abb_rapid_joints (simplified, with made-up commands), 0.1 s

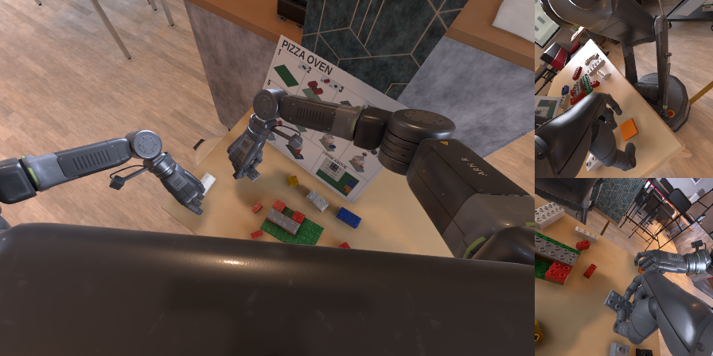R joints 60 4 -91 65 101 -67 -86, 348 88 54, 1 0 -100, -74 67 -1, 8, tips 18 29 107, 18 61 108, 6 44 68, -10 41 61, -22 40 56. L joints 34 59 -73 98 98 -65 -104, 248 254 10, 0 -1 -100, 61 79 -1, 37, tips 15 -11 114, 15 -83 114, 6 -43 75, -10 -40 66, -21 -39 60. Torso joints 344. Base. Head 5 66. Camera 56 9 692, 39 3 -92, 9 -100 0
T_ROB_R: MoveAbsJ [60.1,4.4,-91.2,65.5,101.2,-67.4,-85.7], v10, fine, tool0;
T_ROB_R: g_MoveTo 8.1;
T_ROB_R: Set_thumb [17.7,29.5,106.8];
T_ROB_R: Set_index [17.9,61.3,108.0];
T_ROB_R: Set_middle [6.4,43.9,68.3];
T_ROB_R: Set_ring [-10.3,41.2,61.1];
T_ROB_R: Set_little [-21.7,40.1,55.5];
T_ROB_L: MoveAbsJ [34.3,59.3,-73.4,98.1,97.8,-65.2,-103.8], v10, fine, tool0;
T_ROB_L: g_MoveTo 37.1;
T_ROB_L: Set_thumb [15.1,-11.1,113.6];
T_ROB_L: Set_index [15.3,-83.2,114.4];
T_ROB_L: Set_middle [6.4,-43.2,74.5];
T_ROB_L: Set_ring [-9.7,-40.4,65.9];
T_ROB_L: Set_little [-21.4,-38.8,59.9];
Set_torso [344.3];
Set_base [0.0,0.0,0.0];
Set_head [4.9,66.1];

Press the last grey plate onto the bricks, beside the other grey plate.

T_ROB_R: MoveAbsJ [61.2,13.6,-92.8,80.9,100.3,-68.8,-84.2], v800, fine, tool0;
T_ROB_R: g_MoveTo 5.5;
T_ROB_R: Set_thumb [17.6,30.6,105.9];
T_ROB_R: Set_index [18.9,57.3,107.0];
T_ROB_R: Set_middle [6.3,43.9,68.2];
T_ROB_R: Set_ring [-10.5,41.4,60.9];
T_ROB_R: Set_little [-20.7,40.2,54.5];
T_ROB_L: MoveAbsJ [34.3,59.2,-73.4,98.0,97.8,-65.2,-103.8], v10, fine, tool0;
T_ROB_L: g_MoveTo 36.7;
T_ROB_L: Set_thumb [15.2,-11.0,113.6];
T_ROB_L: Set_index [15.3,-83.1,114.5];
T_ROB_L: Set_middle [6.4,-43.2,74.6];
T_ROB_L: Set_ring [-9.8,-40.5,65.9];
T_ROB_L: Set_little [-21.2,-38.8,60.0];
Set_base [0.1,-0.1,0.0];
